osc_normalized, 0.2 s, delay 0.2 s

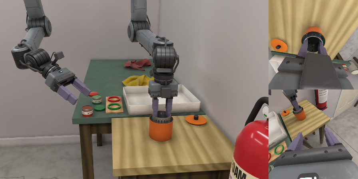R 356 6 156, 39 74 -54, 88 -47 0, 74. L 390 298 92, 0 0 -100, 3 -100 0, 38. Base. Camera 1159 114 464, -94 10 -34, 10 99 1

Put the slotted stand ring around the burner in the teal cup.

[0.000, 0.000, 0.000, 0.000, 0.000, 0.000, -0.57, -0.002, 0.003, -0.064, 0.000, 0.000, 0.000, 0.15, 0.000, 0.000, 0.000]
